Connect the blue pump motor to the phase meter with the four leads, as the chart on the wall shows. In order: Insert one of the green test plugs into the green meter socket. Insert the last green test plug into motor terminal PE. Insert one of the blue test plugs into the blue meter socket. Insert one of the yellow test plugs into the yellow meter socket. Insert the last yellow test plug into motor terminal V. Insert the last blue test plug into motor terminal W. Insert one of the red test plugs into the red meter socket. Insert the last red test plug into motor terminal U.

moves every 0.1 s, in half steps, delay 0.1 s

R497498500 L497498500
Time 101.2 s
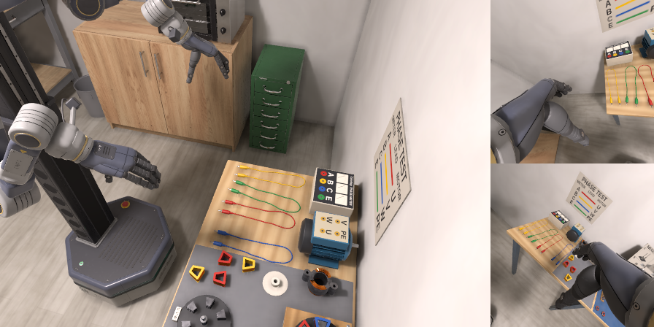C548 R440656373509599510600491503096t515488623i521606624m504606625r487607622l472604602e363669369 L478649470503599489404500473096t515512623i521394624m504394625r487393622l472396602e444592546

Rm500498500
Ri498500500m500481499r500489501l500498501
Ri496500500m500456485r500458494l502476507
Ri495500500m502444462r502436467l506446496
Rm502458456r503448447l507438468
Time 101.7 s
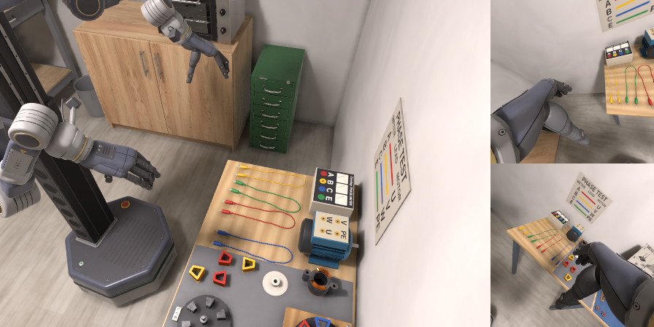C548 R440656373509599510600491503081t515488623i517606624m504562610r488564614l474578609e363669369 L478649469503599489404500473096t515512623i521394624m504394625r487393622l472396602e444592546

Ri498500500m502481468r502475456l504462454
Rr501496479l502488462
Rm500499494r500500495l500500484
Rm500500495r500501495l501500494
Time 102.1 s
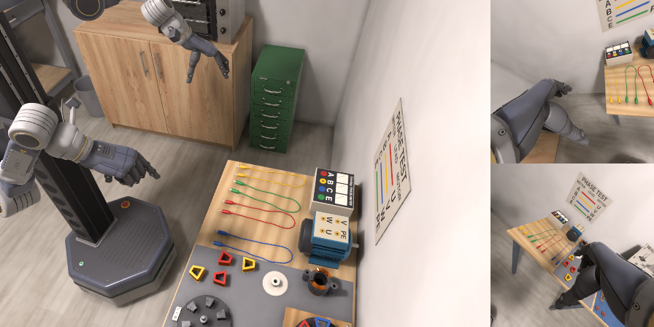C548 R440656373509599510600491503072t515488623i516605624m506543578r490539571l479539562e363669369 L478649469503599489404500473096t515512623i521394624m504394625r487393622l472396602e444592546

Lm500502500
Li498500500m500519499r500511501l500502501
Li496500500m500544485r500542494l502524507
Li495500500m502555462r502564467l506554496
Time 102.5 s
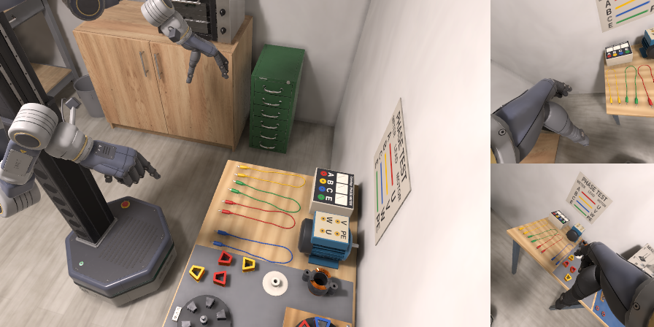C548 R440656373509599510600491503072t515488623i516605624m506543574r490540567l479539559e363669369 L478649469503599489404500473092t515512623i519394624m504415623r487409622l472402605e444592546

Lm502542456r503552448l507562468
Li498500500m502519468r502525456l504538454
Ll502512462
Lm500501494r500500495l500500484
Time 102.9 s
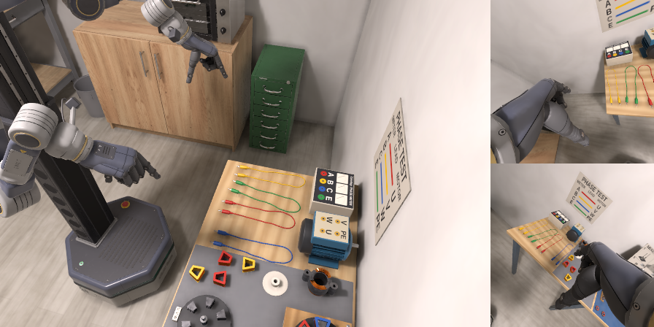C548 R440656373509599510600491503072t515488623i516605624m506543574r490540567l479539559e363669369 L478649469503599489404500473071t515512623i516395624m506457579r490461571l478461565e444592546

Lm500500495r500499495l501500494
Ll500500498 B502499501
B508498502
B517497504
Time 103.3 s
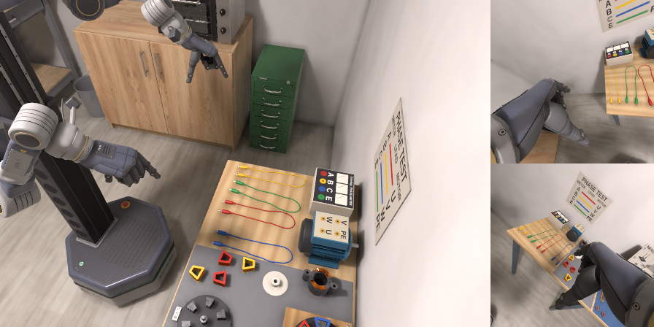C548 R441656373509599510600491503072t515488623i516605624m506543574r490540567l479539559e365669368 L478649469503599489404500473072t515512623i516395624m506457574r490460567l478461560e444592546

R503502497 B525495505
B533493507
B539491509
B545491511
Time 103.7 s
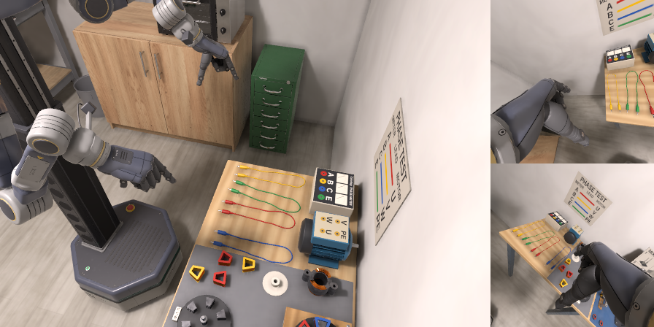C548 R455656367509599510599491505072t515488623i516605624m506543574r490540567l479539559e379669361 L491649465503599489404500471072t515512623i516395624m506457574r490460566l478461560e455592540

B549490511
B552489512
B553489512
B554489513
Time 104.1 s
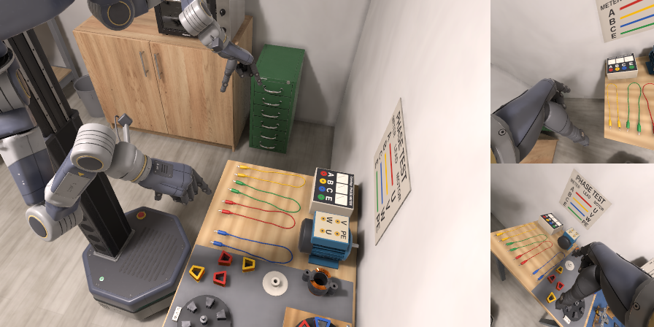C548 R478656359508599510599491509072t515488623i516605624m506543574r490540567l479539559e402669350 L510649457504599489405500468072t515512623i516395624m506457574r490460566l478461560e471592532

B553489512
B552489512
B548490511
B544491510
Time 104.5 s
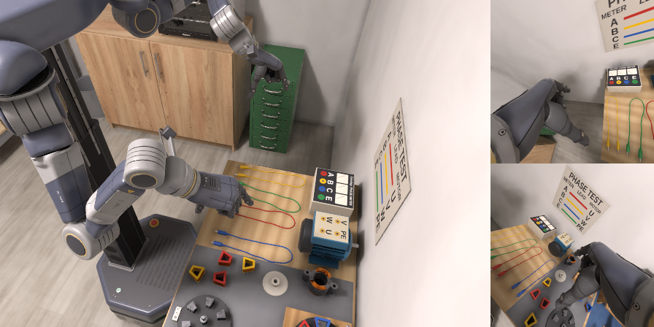C548 R502656351508599511599491513072t515488623i516605624m506543574r490540567l479539559e425669340 L530649451504599489407500464072t515512623i516395624m506457574r490460566l478461560e488592524

B538492509
B532493507
B524495506
L494498502 B516496504
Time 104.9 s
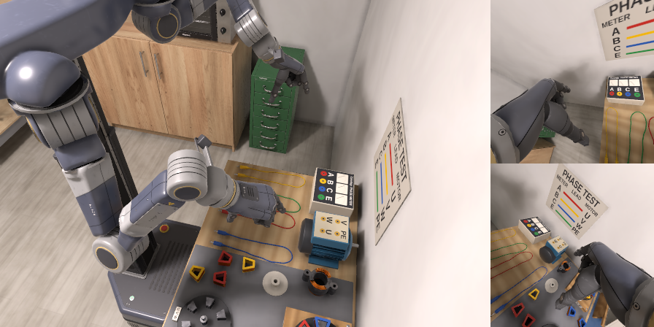C548 R517656347507599511598491515072t515488623i516605624m506543574r490540567l479539559e441669334 L543649447504599490408500462072t515512623i516395624m506457574r490460566l478461560e499592520

B508498502
hold
hold
hold
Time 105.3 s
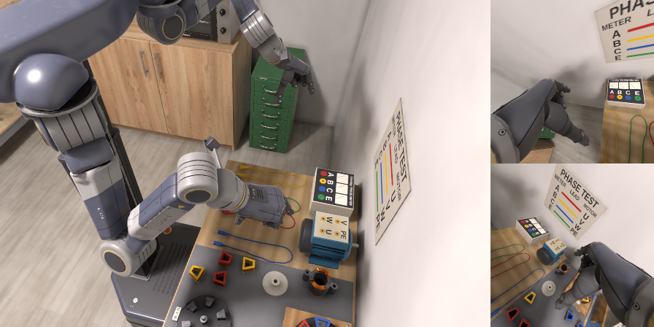C548 R518656346508599511598491515072t515488623i516605624m506543574r490540567l479539559e443669333 L544649447505599489408500462072t515512623i516395624m506457574r490460566l478461560e500592519

hold
hold
hold
hold
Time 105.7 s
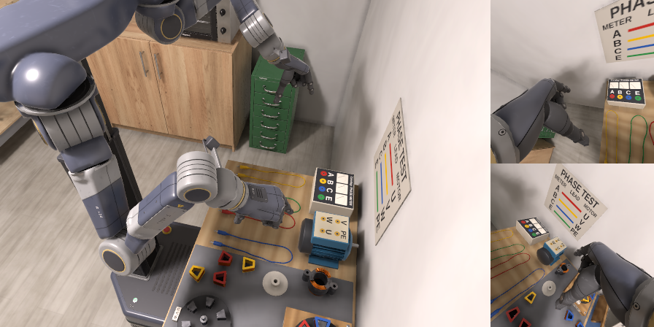C548 R519656346507599511598491515072t515488623i516605624m506543574r490540567l479539559e443669333 L544649447504599489408500462072t515512623i516395624m506457574r490460566l478461560e500592519

hold
hold
hold
R499504498 L499504498
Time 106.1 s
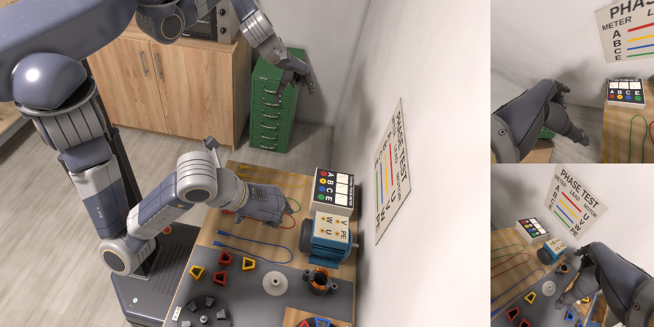C548 R518656346508599511598491515072t515488623i516605624m506543574r490540567l479539559e443669333 L544649447504599489408500462072t515512623i516395624m506457574r490460566l478461560e500592519

R500516500e502514499 L499516498e502516499
R498530501e503530497 L497530500e500532500
R497540500e500542500 L497540500e500542500
R497548500e495546507 L497548500e502548499
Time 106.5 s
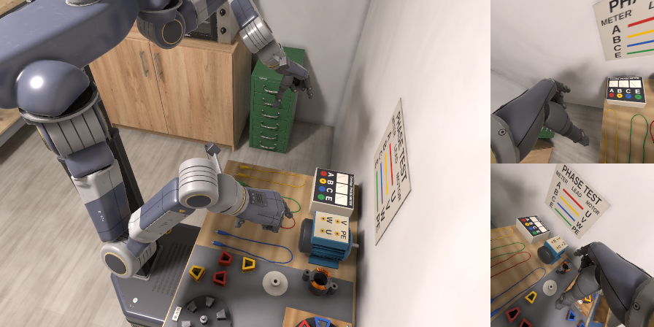C548 R518662346507599511598491515072t515488623i516605624m506543574r490540567l479539559e442675333 L544656447504599489408500462072t515512623i516395624m506457574r490460566l478461560e501598519

R497550500e495546507 L497548500e502548499
R497542500e500542500 L497542500e502544499
R497540500e502540499 L498540501e502542499
R497538500e502540499 L497538500e502540499
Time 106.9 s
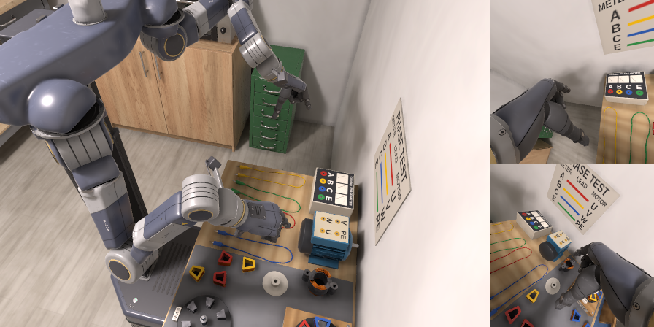C548 R518673346508599511598491515072t515488623i516605624m506543574r490540567l479539559e442685334 L544666447504599489408500462072t515512623i516395624m506457574r490460566l478461560e501608519

R497538500e502538499 L497538500e502540499
R497536500e503538497 L497536500e502538499
R497538500e503540497 L498538501e502540499
R498534501e506538495 L498532501e500538500
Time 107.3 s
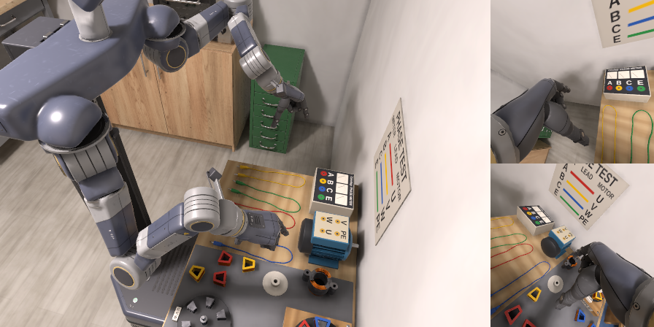C548 R518682346507599511598491515072t515488623i516605624m506543574r490540567l479539559e442694334 L544675447504599490408500462072t515512623i516395624m506457574r490460566l478461560e501617519

R498522501e509530489 L497522500e500530500
R497508500
hold
hold
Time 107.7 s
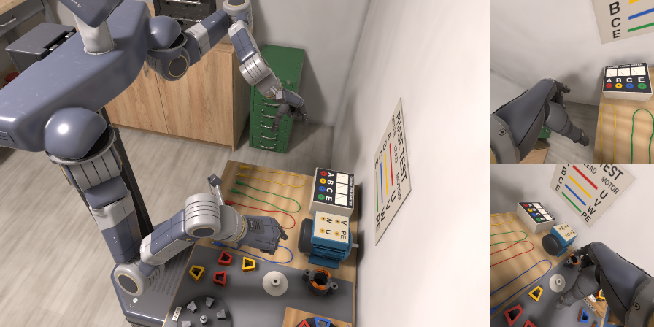C548 R518684346508599511598491515072t515488623i516605624m506543574r490540567l479539559e443697333 L544677447504599489408500462072t515512623i516395624m506457574r490460566l478461560e500621519

hold
hold
L489502493499512498500t500495501i500504501
L478504487496526498500t500488501i500511501
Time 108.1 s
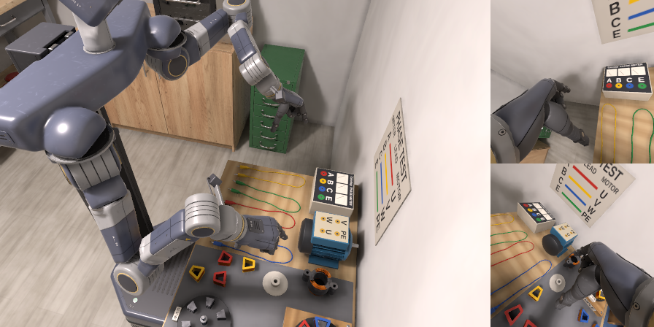C548 R518684346507599511598491515072t515488623i516605624m506543574r490540567l479539559e443697333 L543678446504599489406500465070t515511623i516396624m506457574r490460566l478461560e500621520

L466510482493542498500t500488501i500511501
L457516476490556498500t500489499i499514495e447526542
L455522475489562499500t500490493i500513488e438526544
L458524475488562502500t500487485i501514483e440530540
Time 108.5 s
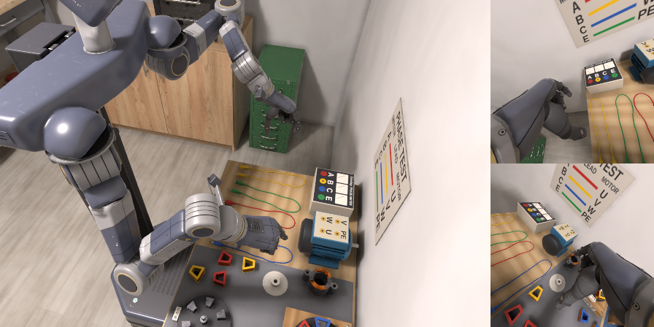C548 R518684346507599511598491515072t515488623i516605624m506543574r490540567l479539559e443698333 L535681441499598482400500503045t515496623i515415620m506457574r490460566l478461560e489626528

L461528475488562502500t500489484i501510487e448528528
L464532476488564502500t501490489i501510494e458520522
L466536479488564505500t501488495i501510499
R499500498 L468536480490562506500i501511500
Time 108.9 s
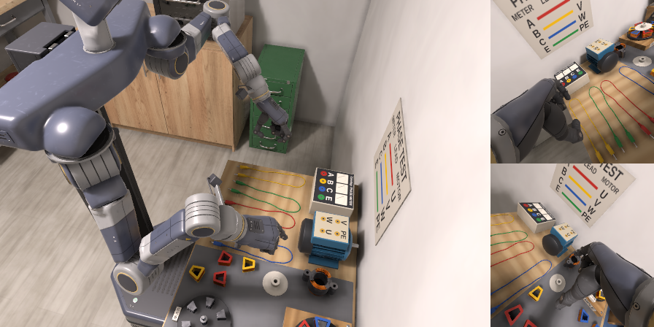C548 R518684346507599511598491515072t515488623i516605624m506543574r490540567l479539559e443697333 L527688436486596477413499549024t516481607i517428608m506457574r490460566l478461560e480631533

L472538482491562505500t501489499i500505500
L475540482492564506500t500497500i500501500
L476540484494564508500t500498498i501506497m500500499r500500498l501499499
L475542482494564508500t500503500i500503500m500500501r500500499l501500500
